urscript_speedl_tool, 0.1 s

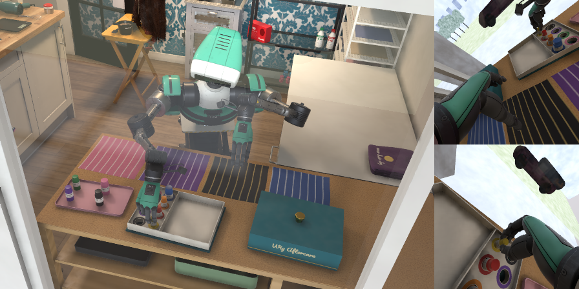R -155 1127 1073, -1 100 0, -14 -1 -99, 9, tips 15 34 124, 24 58 126, 6 58 125, -10 43 56, -22 42 51. L 145 1018 1334, 0 100 0, 14 0 99, 96, tips 15 12 123, 21 -106 124, 4 -106 125, -13 -107 122, -28 -104 102. Base. Camera 1993, 4 59 81, 100 -7 0

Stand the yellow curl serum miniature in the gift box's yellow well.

speedl(in_tool([0.004, 0.001, 0.010, 0.00, 0.00, 0.00]), a=5) # right
rq_move(255) # right
set_thumb([0.000, 0.000, 0.000]) # right
set_index([0.000, 0.000, 0.000]) # right
set_middle([0.000, 0.000, 0.000]) # right
set_ring([0.000, 0.000, 0.000]) # right
set_little([0.000, 0.000, 0.000]) # right
speedl(in_tool([0.000, 0.000, 0.000, 0.00, 0.00, 0.00]), a=5) # left
rq_move(0) # left
set_thumb([0.000, 0.000, 0.000]) # left
set_index([0.000, 0.000, 0.000]) # left
set_middle([0.000, 0.000, 0.000]) # left
set_ring([0.000, 0.000, 0.000]) # left
set_little([0.000, 0.000, 0.000]) # left
set_base([0.000, 0.000, 0.00])
